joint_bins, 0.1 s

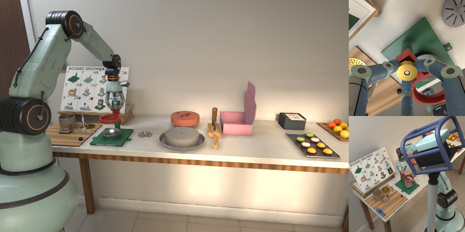R joints 0 28 88 0 56 148, 530 0 156, -1 0 -100, -85 -52 0, 25, tips 0 -20 146, 18 11 146, -17 10 146. Torso joints 281. Base. Camera -555 -659 525, 91 26 -33, 28 -96 0

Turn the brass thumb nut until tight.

128 129 127 129 129 137 50 128 126 128 130 128 128 127 129 128 128 128 128 128
